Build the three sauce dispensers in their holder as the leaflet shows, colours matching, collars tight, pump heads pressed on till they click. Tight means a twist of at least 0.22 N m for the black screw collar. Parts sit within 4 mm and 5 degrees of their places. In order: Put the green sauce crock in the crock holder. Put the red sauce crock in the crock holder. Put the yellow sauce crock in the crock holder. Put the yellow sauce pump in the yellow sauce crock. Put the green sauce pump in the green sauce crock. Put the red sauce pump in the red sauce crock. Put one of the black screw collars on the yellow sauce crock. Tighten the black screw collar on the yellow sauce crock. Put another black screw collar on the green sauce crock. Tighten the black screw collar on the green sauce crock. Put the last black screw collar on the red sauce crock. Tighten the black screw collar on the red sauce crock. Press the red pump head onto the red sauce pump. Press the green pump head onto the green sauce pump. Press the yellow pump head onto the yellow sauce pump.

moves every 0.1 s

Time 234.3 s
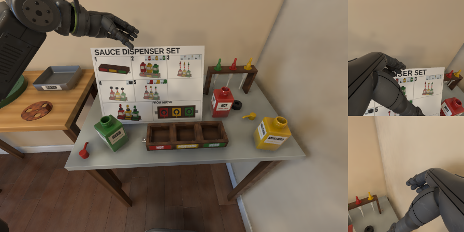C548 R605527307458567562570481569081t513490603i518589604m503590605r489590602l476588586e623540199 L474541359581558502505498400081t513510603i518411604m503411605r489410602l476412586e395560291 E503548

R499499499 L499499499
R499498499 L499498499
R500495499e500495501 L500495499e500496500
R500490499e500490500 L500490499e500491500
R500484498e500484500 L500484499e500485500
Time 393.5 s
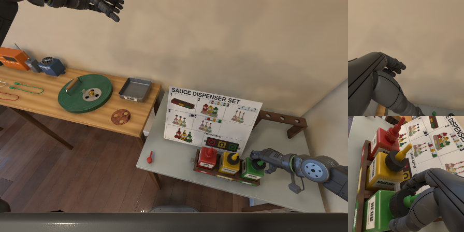C555 R589654296501600499430502571054t513506605i520572606m505573606r492534554l482533550e627569223 L467539359581558507510498401081t513510603i518411604m503411605r489410602l476412586e391558287 E500555

R500496501501439501500
R499496499501437502500
R498496499501449502500r500500501
R499497500500468502500
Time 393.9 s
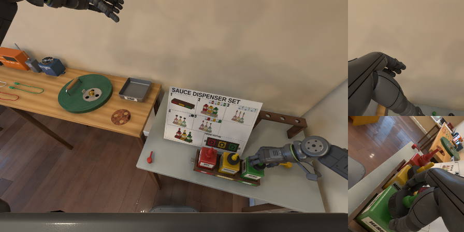C555 R589654296501600501401501512054t513506605i520572606m505573606r492534555l482533550e626575232 L467538359581558507510498401081t513510603i518411604m503411605r489410602l476412586e391558287 E500555

R499498500
hold
hold
hold
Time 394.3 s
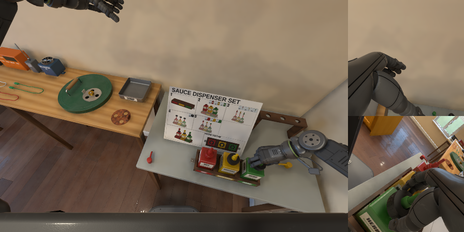C555 R589653296500600500400500499054t513506605i520572606m505573606r492534556l482533550e626578234 L467539359581558507510498401081t513510603i518411604m503411605r489410602l476412586e391558287 E500555

hold
Ri500501500
Rt500506500i500495500m500494500
R499500499500501500500t500511500i500490500m500489500
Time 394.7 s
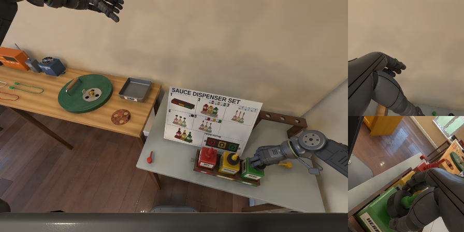C555 R589653296500600500400500499049t513509605i520570606m505570606r492534556l482533550e625578234 L467539359581558507510498401081t513510603i518411604m503411605r489410602l476412586e391558287 E500555

Rt500508500i500498500m500496499r500500499
R499499499500505500500t500500499i500500499m501499500r499500500
R500499499500521500500t500509499i500495499m500495499r500500499
R500500499500541500500t502522496i499487498m500488497r500500498l501501498
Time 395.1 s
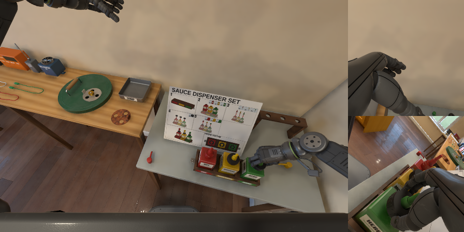C555 R589653296500600500401500512042t512512604i520566605m505567606r491534555l482533550e626577233 L467539359581558507510498401081t513510603i518411604m503411605r489410602l476412586e391558287 E500555

R500500498500555499500t503533491i499482497m499482495
R501500498500561499500r500500497e509462486
R499500498501558500500t504532490i498482496m500481494l500500498e501486474
R498499498501554501500r500500498e483527449
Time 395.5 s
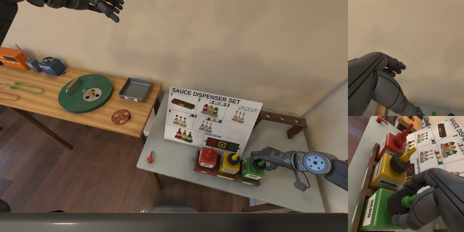C555 R590654296501600499430502571039t512514604i521565605m505567605r492534552l482534547e629566227 L467539359581558507510498401081t513510603i518411604m503411605r489410602l476412586e392558287 E500555

R499499499502554501500t504529491i498483497m500482495r500500498l500500498
R501499499501558500500t504527493i498486498m499484496r500500498
R501500499501562499500t504524494i498487498m499486497r500500498l501501498
R501500499501564499500t503521495i498488498m499487497r500500498
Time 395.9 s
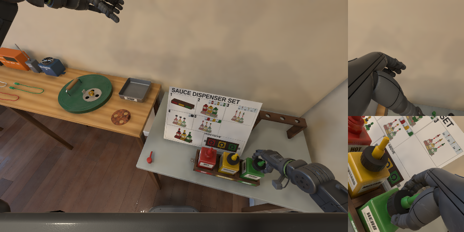C555 R589654296499600499487500599040t513514605i520566605m505567605r492534550l482534545e612589205 L467539359581558507510498401081t513510603i518411604m503411605r489410602l476412586e391558287 E500555

R500500500501565499500t503519496i499489498m500488497r500501498l500501498
R500500500500565499500t502517496
R500500499500554499500t501517497m500489498
R499500499500534499500t500518496r500501499l500500499
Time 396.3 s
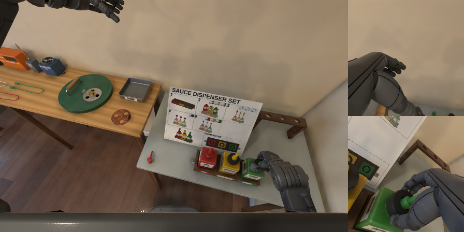C555 R590654296499600500553500585040t514513604i521565605m505566605r492534548l482535544e580613200 L467539359581558507510498401081t513510603i518411604m503411605r489410602l476412586e392558287 E500555

R499500499500516499500t501522495i498488498m500488497
Rt501523495
Rt502524495m500487497r500501499
R501499498i498487498m499487496
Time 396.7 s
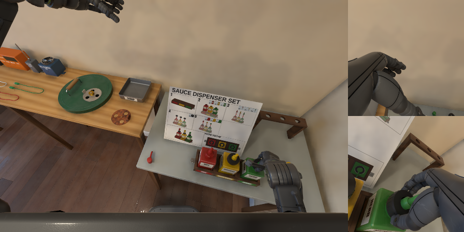C555 R589654297500600501559499580040t513513604i520565605m505566606r492536547l482535543e573616202 L467539359581558507510498401081t513510603i518411604m503411605r489410602l476412586e392558287 E500555

Rt501519497i499491499m500490498
Rt500506499i500497499m500497499
R501500499500499500500t500499500i500501500m501500500r500499501
R501500499500498500500t500499500i500501500m500501500
R501500499500493500500t500498500i500502500m500502500
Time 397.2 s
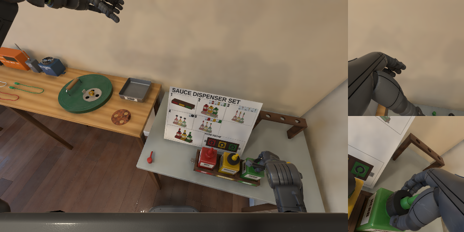C555 R589654297500600500559500581044t514511605i521567605m506567606r492535547l482535543e574616202 L467539359581558507510498401081t513510603i518411604m503411605r489410602l476412586e392558287 E500555

R501500498500477500500t499498500i500502500m500502500
R500500499500459500500t499494500i500505500m500506500r500500501l500500501
R500499498500445500500t499495500i499505500r500500503
R500499499500439501500t500497500m500503500r500499503l500498504
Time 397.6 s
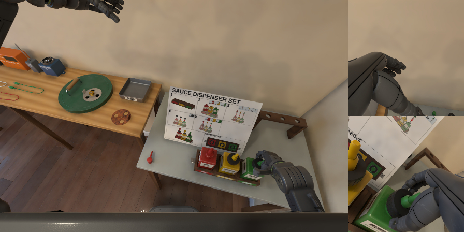C555 R590654297501600500525500597053t513506605i520571605m505572606r492535549l482535543e591607199 L467539359581558507510498401081t513510603i518411604m503411605r489410602l476412586e392558287 E500555

R501499499500437501500i500501500r500499506l500499503
R500499500500438502500t500501500i500499500l501499505e595406555
R500498499500441502500m500499500e579402575
R501499500499446501500l501499503e552425574
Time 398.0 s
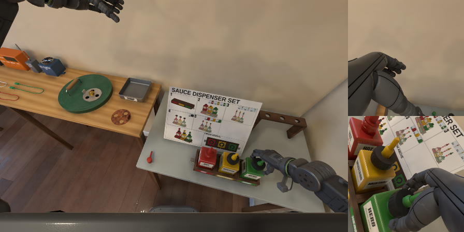C555 R589654296500600500454500589054t513506605i520572605m505573606r492534554l482533548e621578213 L467539359581558507510498401081t513510603i518411604m503411605r489410602l476412586e391558287 E500555

R501499501500448500500r500500501l500500501
R501498501500445500500l500500501
R499497500501440501500
R499496499501437502500
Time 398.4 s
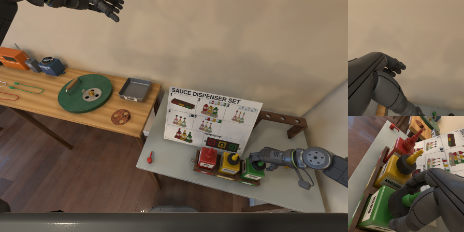C555 R590654296502600499411502545053t513507605i520572605m505572606r492534555l482533550e628570228 L467539359581558507510498401081t513510603i518411604m503411605r489410602l476412586e391558287 E500555

R498497499500447502500
R498497500500467502500
hold
hold
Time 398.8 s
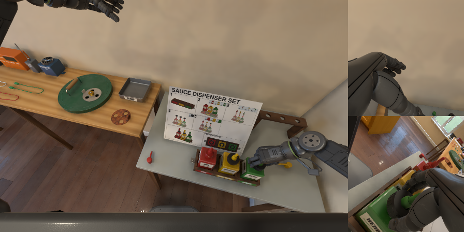C555 R589654296500600500400500500053t513507605i520572605m505572606r492534555l482533550e625578234 L467539359581559507510498401081t513510603i518411604m503411605r489410602l476412586e391558287 E500555

R499499498500499500500
hold
Rt500502500i500497500m500497499
Rt500508500i500491500m500491499
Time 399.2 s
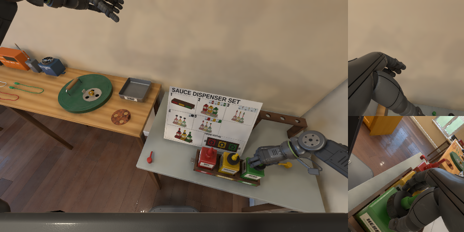C555 R589654296500600500400500500053t513507605i520572605m505572606r492534555l482533550e626578234 L467538359581558507510498401081t513510603i518411604m503411605r489410602l476412586e391558287 E500555

Rt500503500i500498500m500498499
R500500499500501500500t500514498i499494499m500494499r500500499l500500499
R500499499500505500500t500503500i500498500m500498500r499500500l500499500
R500499499500522500500t501515498i499491499m500492499r500500499l500500499
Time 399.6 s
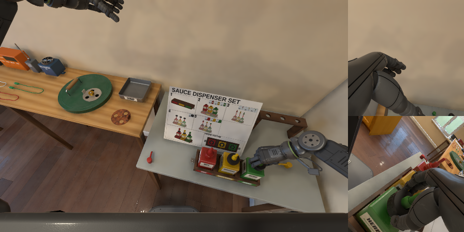C555 R589654296500600500400500501042t513512604i520566605m505567605r492534555l482533550e626578234 L467539359581558507510498401081t513510603i518411604m503411605r489410602l476412586e391558287 E500555

R499499499500540499500t502526494i499486498m499486497r500500497l500500498
R500500498500555499500t503532491i499483497m499484496l501500498e509467481
R501500498500560499500m499484495l501500498
R499500498501558501500t503532490i498481496m500482495r500500498l501501498e501485476
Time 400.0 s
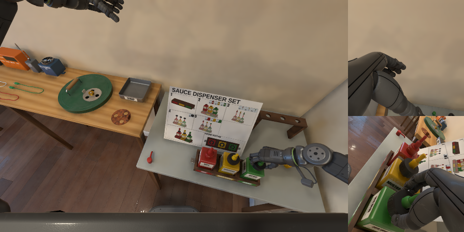C555 R590654296502600499415502552039t513514604i521565605m505567605r492534552l483533548e629568229 L467539359581558507510498401081t513510603i518411604m503411605r489410602l476412586e392558287 E500555

R498500499501554501500t503530491i498482496r500500498l500500498e484526451
R499500500502554501500t503528492i498484497m500483496r500500498l500500498
R501499499501558500500t504526493i498486497m499486496r500500498l500500498
R502499499501562499500t505523495i498489498m499488497r500500498
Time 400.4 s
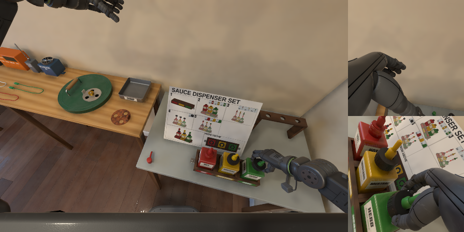C555 R589654296499600499461501592039t512513604i521564605m506566605r492534550l482533545e619581210 L467539359581558507510498401081t513510603i518411604m503411605r489410602l476412586e391558287 E500555

R501500499501565499500t504520496i498490499m499489498l500501498
R500500500501565499500t503518497r500501498
R500500500500565499500t502517497m500490498
R500500499500554499500l500501499
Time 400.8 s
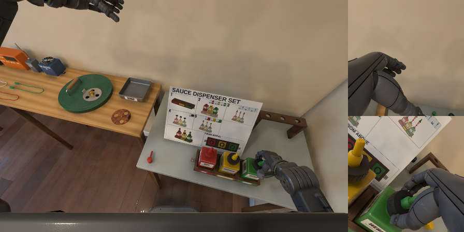C555 R590654297499600500532500595040t514513605i520565606m505566605r492534548l482534543e588608199 L467539359581558507510498401081t513510603i518411604m503411605r489410602l476412586e392558287 E500555

R500500499500535499500t501519496r499501499
Rt501521495m500489497
Rt501522495i498488497m500488497r499501500
Rt501523495r500501500
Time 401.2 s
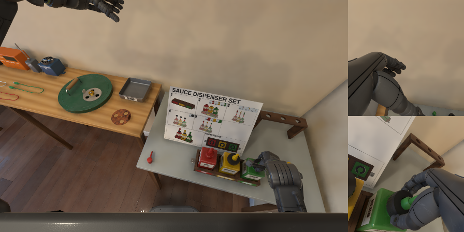C555 R590654296500600500559500581040t514513605i520565606m505566605r491535547l482535543e574616201 L467539359581558507510498401081t513510603i518411604m503411605r489410602l476412586e392558287 E500555

hold
Rt501524494i499487497m499487496
Rt501517497i499491499m500491498
Rt500504500i500498500m500498500
R501500498500499500500t500499500i500501500m500501500
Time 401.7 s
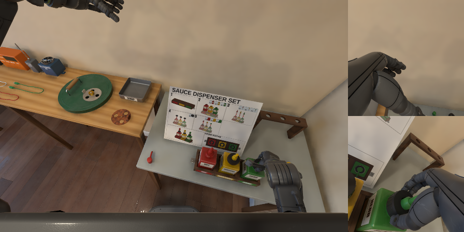C555 R589654297500600500559499581042t514512605i520565605m506566605r492536547l482535543e574616202 L467539359581558507510498401081t513510603i518411604m503411605r489410602l476412586e392558287 E500555

R501500498500497500500t500499500i500501500m500502500
R501500498500491500500t500498500i499502500m500502500
R501500499500473500500t500498500i499502500m500502500
R500500499500456500500t499494500i499505500m500505500r500500501l500500501
